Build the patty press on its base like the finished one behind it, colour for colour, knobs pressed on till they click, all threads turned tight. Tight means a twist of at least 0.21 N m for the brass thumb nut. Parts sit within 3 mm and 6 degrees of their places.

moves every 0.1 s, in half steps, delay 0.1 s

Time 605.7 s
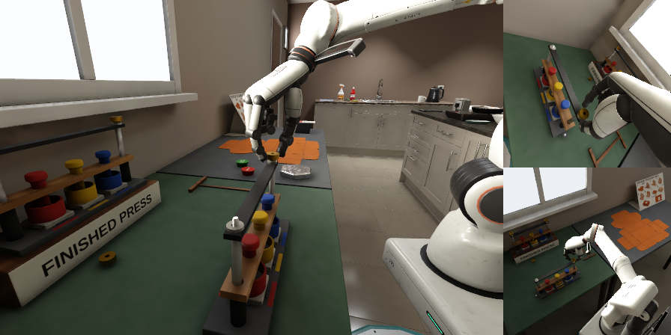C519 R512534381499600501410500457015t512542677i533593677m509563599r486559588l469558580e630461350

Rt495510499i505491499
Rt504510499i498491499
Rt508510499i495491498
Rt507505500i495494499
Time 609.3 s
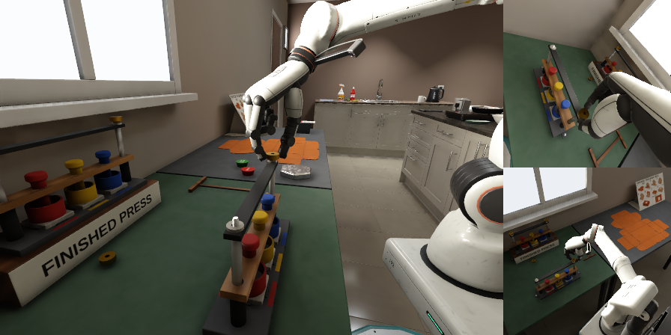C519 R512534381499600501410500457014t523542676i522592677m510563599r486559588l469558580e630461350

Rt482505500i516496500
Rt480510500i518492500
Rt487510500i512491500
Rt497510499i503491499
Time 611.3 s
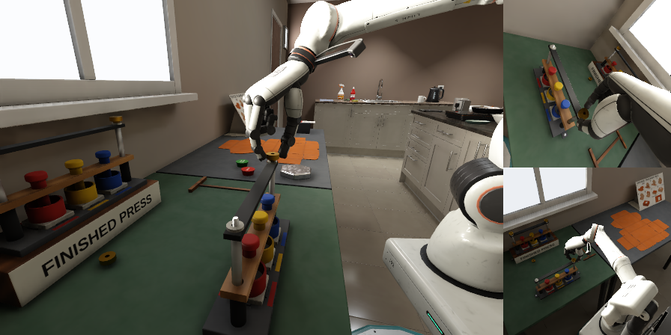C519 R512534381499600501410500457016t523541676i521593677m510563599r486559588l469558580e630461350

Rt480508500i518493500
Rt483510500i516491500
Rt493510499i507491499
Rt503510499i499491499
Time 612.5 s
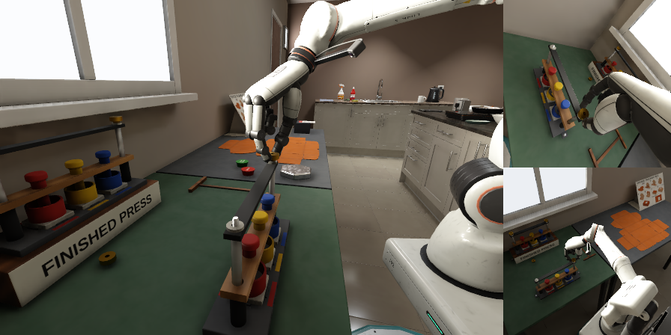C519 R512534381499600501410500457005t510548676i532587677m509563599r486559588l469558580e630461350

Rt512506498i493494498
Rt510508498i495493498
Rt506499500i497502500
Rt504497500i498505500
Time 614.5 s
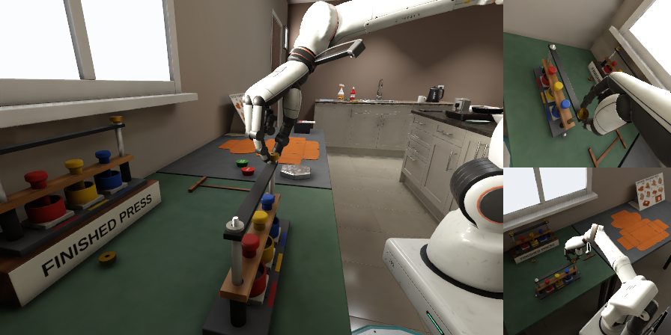C519 R511534381499600501410500457006t510548676i532587677m509563599r486559588l469558580e630461350

Rt512507498i493494498
Rt510508497
Rt505498500i498503500
Rt503495500i499506500
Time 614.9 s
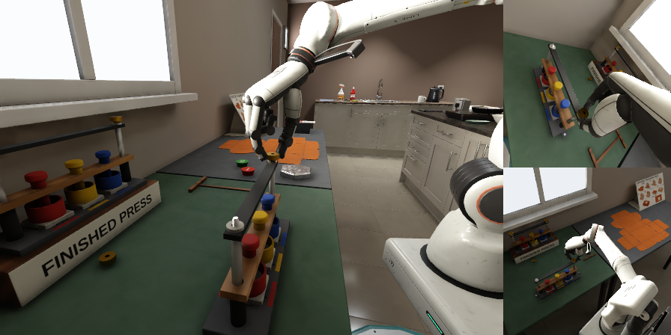C519 R511534381499600501410500457010t521545677i522589677m509563599r486559588l469558580e630461350

Rt500496500i500505500
Rt493498500i507503500
Rt484503500i515497500
Rt480508500i518492500
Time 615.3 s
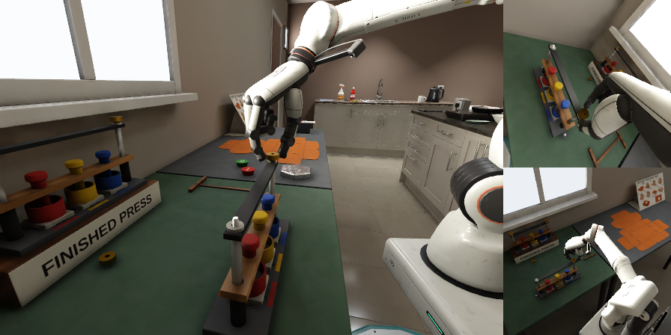C519 R512534381499600501410500457017t518540676i526595677m509563599r486559588l469558580e630461350

Rt485510500i513490500
Rt495510499i505491499
Rt504510499i498491498
Rt508510499i495491498
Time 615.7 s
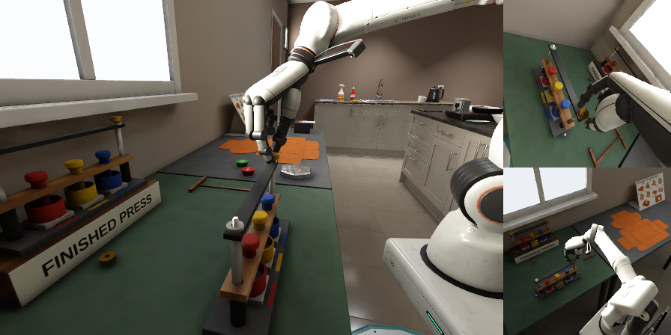C519 R512534381500600501410500457001t502551676i541584677m509563599r486559588l469558580e630461350

Rt507505500i495494499
Rt507503500
Rt509503499i495496498
Rt510502499i493496498
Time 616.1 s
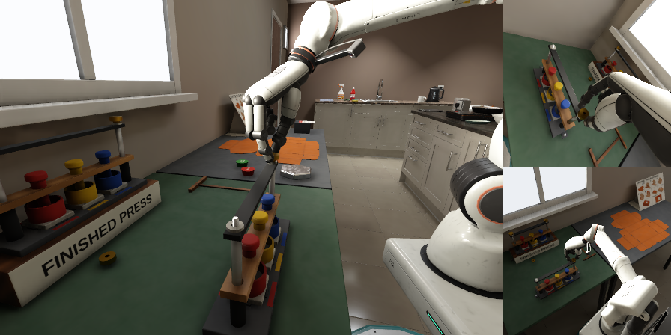C519 R511534381499600501410500457000t505552676i538583677m509563599r486559588l469558580e630461350

Rt512502498i492497497
R502500500t512503498i491496497
Rt513505498i492495498
Rt512507498i493494498
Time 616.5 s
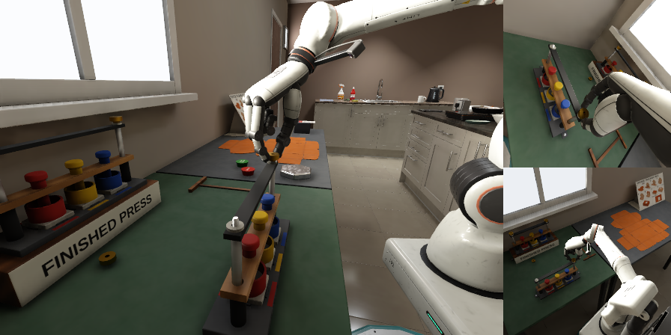C519 R511535381499600501410500457008t514547676i529588677m509563599r486559588l469558580e630461350

Rt510508498
Rt506499500i497502500
Rt504496500i498505500
Rt502495500i498506500
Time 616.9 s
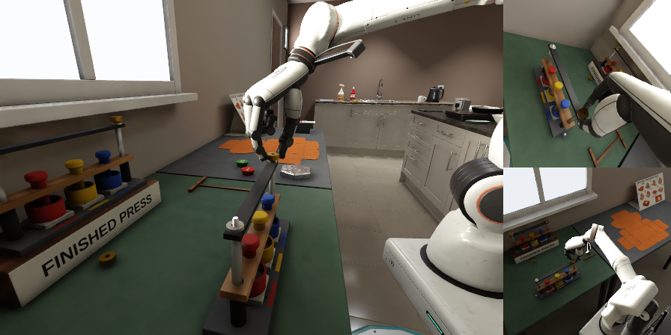C519 R512535381499600501410500457011t522544677i522590677m509563599r486559588l469558580e630461350

Rt495497500i503504500
Rt487501500i512500500
Rt481507500i518494500
Rt482510500i517491500
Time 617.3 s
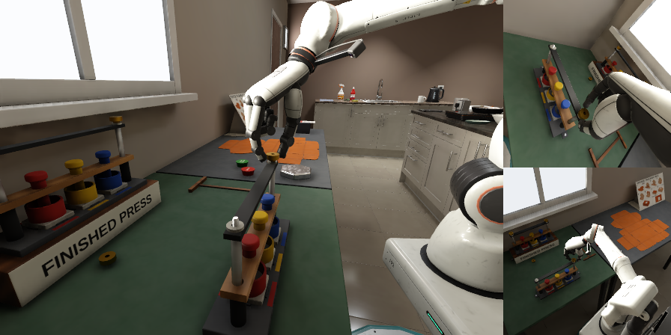C519 R512534381500600501410500457016t514541677i530594677m509563599r486559588l469558580e630461350

Rt491510499i509491499
Rt501510499i500491499
Rt507510499i495490498
Rt508506500i494493499
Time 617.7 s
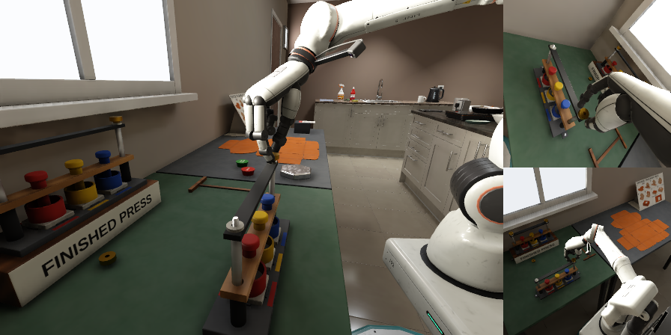C519 R512534381500600501410500457000t503553676i541583676m509563599r486559588l469558580e630461350

Rt507504500
Rt508503499i495496498
Rt509502499i494497498
Rt511502499i493497498
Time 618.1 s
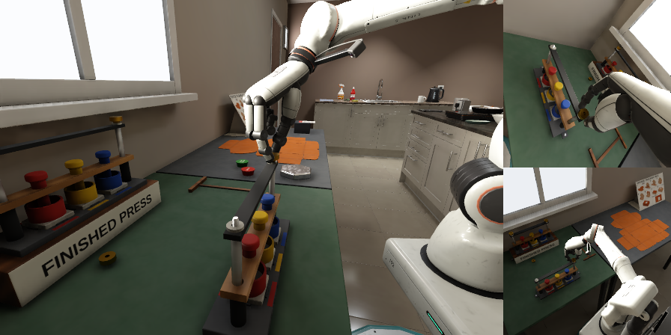C519 R512534381499600501410500457000t506552676i537583677m509563599r486559588l469558580e630461350

Rt513503499i492497498
Rt514505498i492496498
Rt514506498i492495498
Rt512508498i494493498
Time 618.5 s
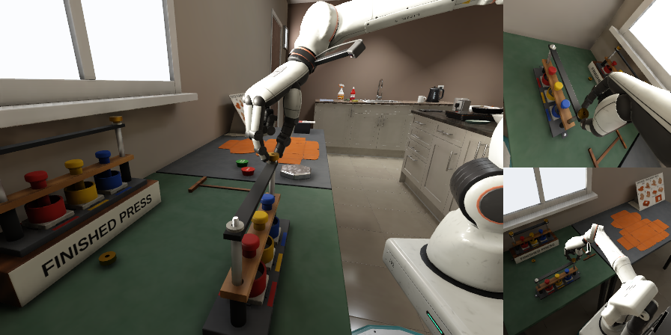C519 R511534381499600501410500457009t515545677i527589677m509563599r486559588l469558580e630461350

Rt507500500i496501500
Rt504498499i498504500
R502500498t503496499i499506500
Rt499497499i501504499
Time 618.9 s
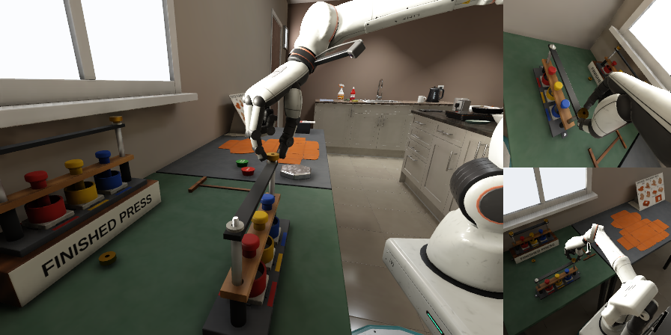C519 R511534381499600501410500457013t521543677i522591677m510563599r486559588l469558580e630461350

Rt491499500i509501500
Rt483504500i516496500
Rt481509500i518491500
Rt487510500i512491500
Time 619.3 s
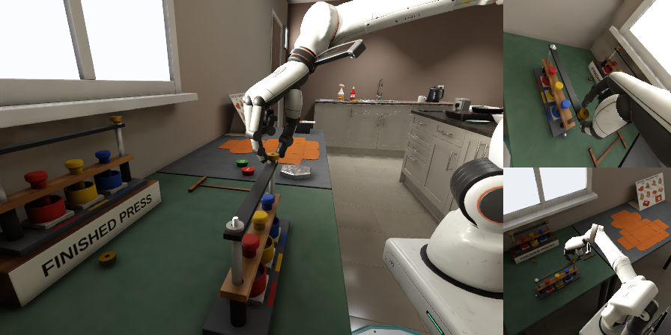C519 R512535381500600501410500457014t510542676i534592677m509563599r486559588l469558580e630461350

Rt497510500i503491499
Rt505510499i497491498
Rt507509499i494491498
Rt507505500i495494499
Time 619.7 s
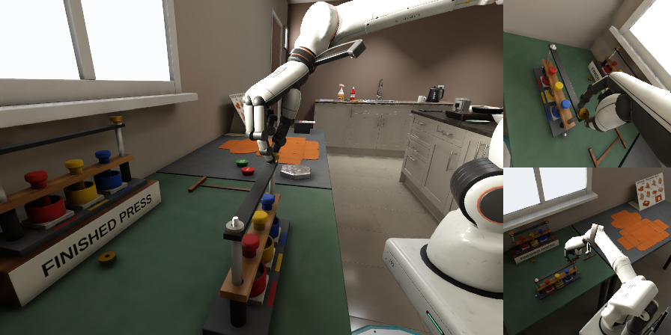C519 R512535381500600501410500457000t504553676i540582676m509563599r486559588l469558580e630461350

Rt508503500i495495499
Rt509503499i494496498
Rt510503498i493496497
Rt511503498i492497497
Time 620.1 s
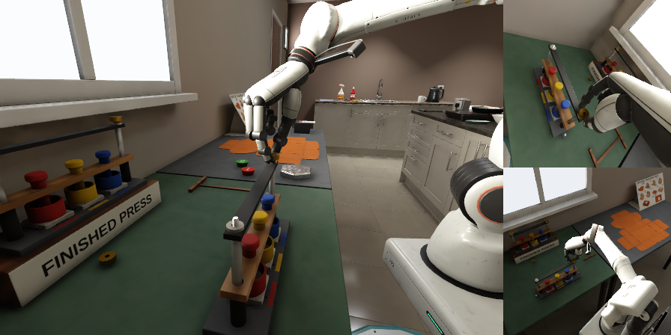C519 R512534381499600501410500457002t507550676i536585677m509563599r486559588l469558580e630461350

Rt513504498i492496497
Rt513505498i492495498
Rt512507498i493494498
hold
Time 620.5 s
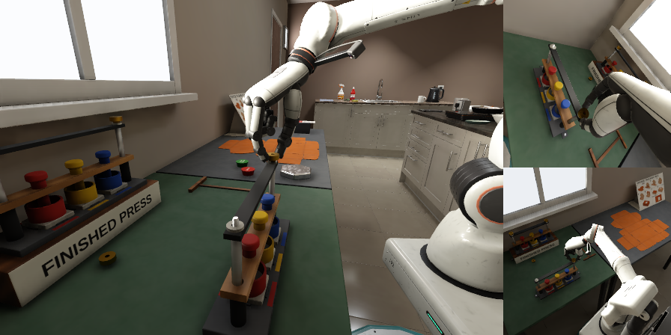C519 R511535381499600501410500457009t517545676i525589677m509563599r486559588l469558580e630461350

Rt505498500i498502500
Rt503496500i499505501
Rt501495500i499506500
Rt494497500i505504500
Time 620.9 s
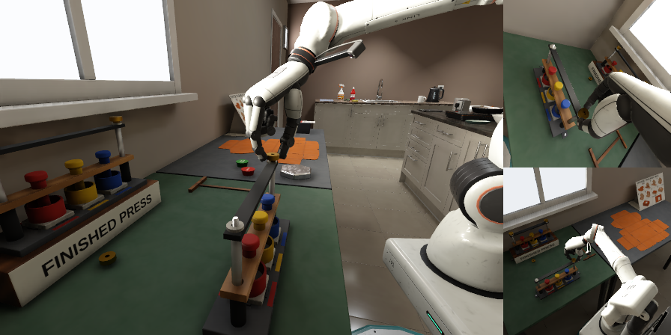C519 R512535381500600501410500457013t523543676i522591677m510563599r486559588l469558580e630461350

Rt485502500i513499500
Rt480508500i518493500
Rt483510500i516490500
Rt493510499i507491499
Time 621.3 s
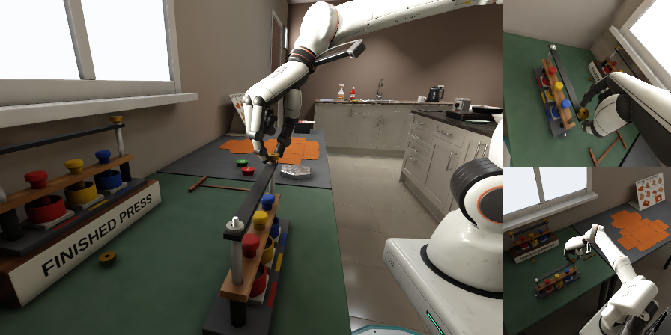C519 R512535381499600501410500457011t506544677i538590677m509563599r486559588l469558580e630461350

Rt503510499i499491499
Rt507510499i494491498
Rt508505500
Rt507504500i496495499
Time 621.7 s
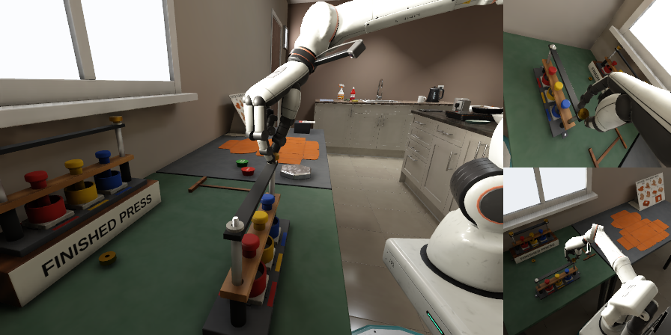C519 R512535381500600501410500457000t504554676i539582677m509563599r486559588l469558580e630461350

Rt508503499i495496498
Rt510502499i494497498
Rt512502499i492498498
Rt513503499i491497498
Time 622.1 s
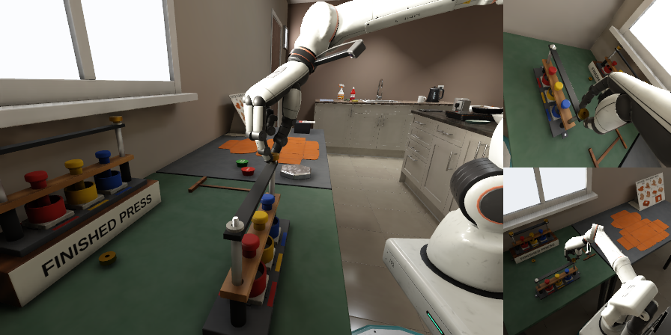C519 R512535381499600501410500457003t507550676i535585677m509563599r486559588l469558580e630461350

Rt514505498i491496498
Rt513507498i492494498
Rt512508498
Rt506499500i497501500
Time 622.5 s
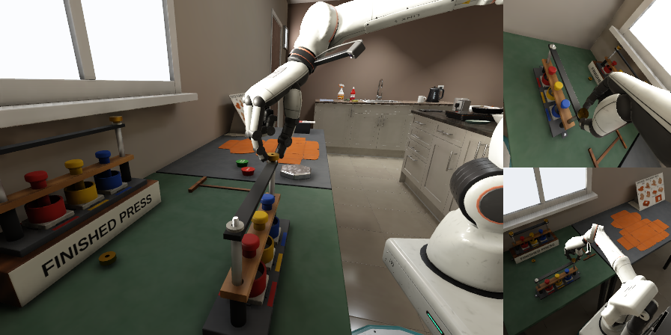C519 R511535381499600501410500457010t518545677i523589677m509563599r486559588l469558580e630461350

Rt504497499i499504500
R502500498t503495499i500505500
Rt498497499i503504499
Rt489500500i510501500
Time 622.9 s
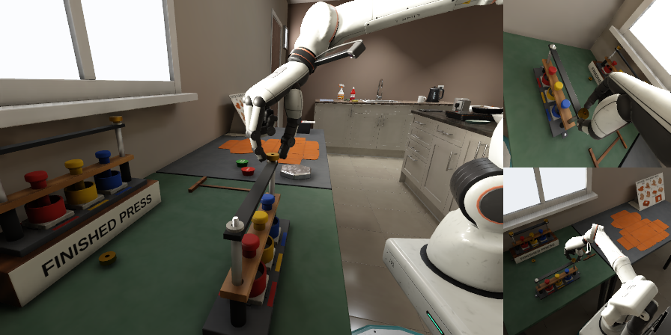C519 R512535381499600501410500457015t523542676i522593677m510563599r486559588l469558580e630461350

Rt481506500i516495500
Rt481510500i517491500
Rt489510500i511490500
Rt499510500i502491499
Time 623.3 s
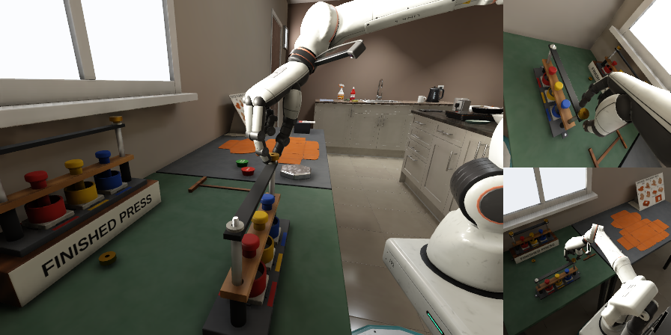C519 R512535381499600501410500457010t505545676i538590677m509563599r486559588l469558580e630461350

Rt506510499i496491498
Rt508509499i494491498
Rt507504500i495495499
Rt508503500i495496498
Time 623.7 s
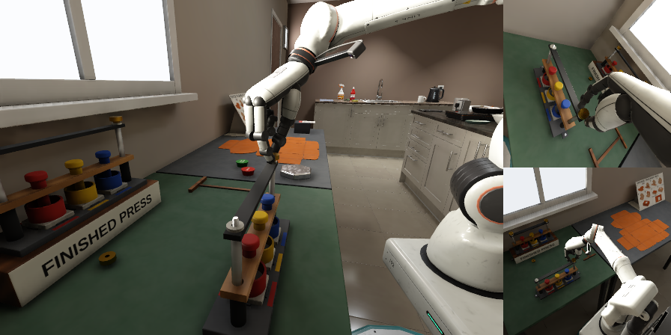C519 R512535381500600501410500457000t504554676i539582677m509563599r486559588l469558580e630461350

Rt509502499i494497497
Rt511502498i493497497
Rt512503498i492496498
Rt513504498i492496498
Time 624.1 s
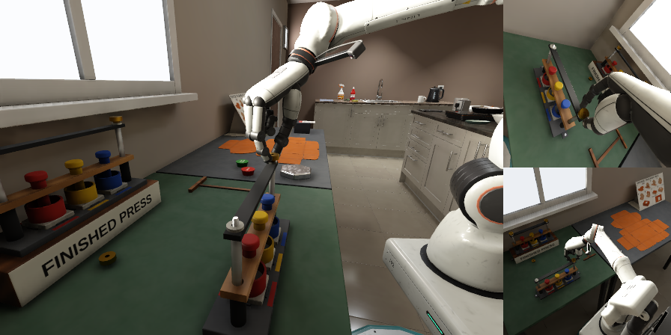C519 R512535381500600501410500457004t510549676i533587677m509563599r486559588l469558580e630461350

Rt512506498i492495498
Rt511507498i493494498
Rt509508498
Rt505498500i498503500
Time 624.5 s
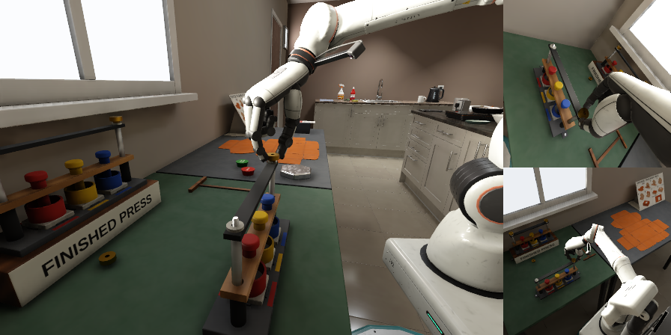C519 R512535381499600501410500457010t520545676i523589677m509563599r486559588l469558580e630461350

Rt503495499i499506500
Rt500495500i500506500
R500500500t492498500i507503500
Rt484503500i515497500
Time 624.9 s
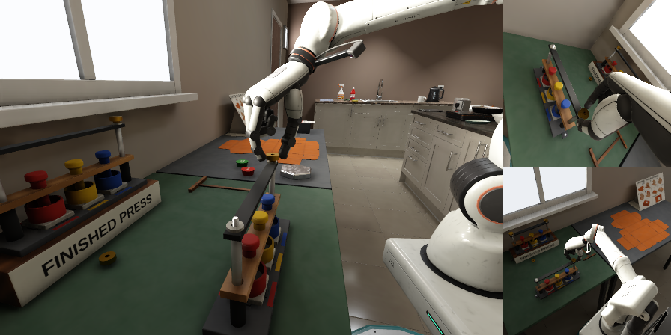C519 R512535381499600501410500457017t523540676i522595677m510563599r486559588l469558580e630461350

Rt480509500i518492500
Rt485510500i513490500
Rt495510500i505491500
Rt504510499i498491498
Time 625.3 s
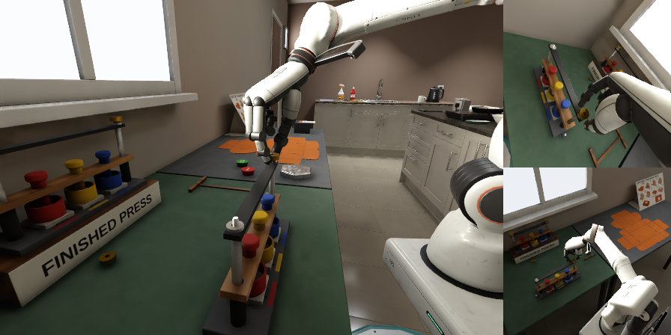C519 R512535381500600501410500457005t501548677i541586677m509563599r486559588l469558580e630461350

Rt508510499i495491498
Rt507505500i495494499
Rt507504500i495495499
Rt509503499i495496498
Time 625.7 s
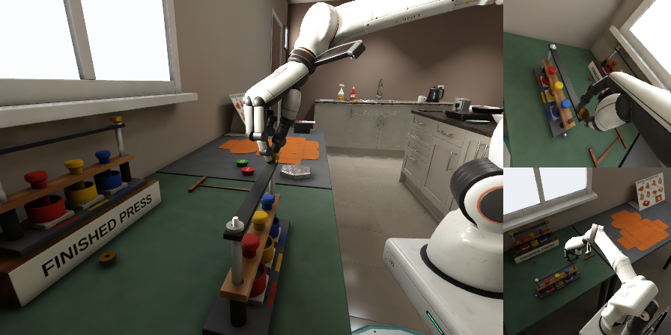C519 R512535381499600501410500457000t504553676i539582677m509563599r486559588l469558580e630461350

Rt511502499i494497498
Rt512503498i492497497
Rt513504498i491497497
Rt514505498i492495498
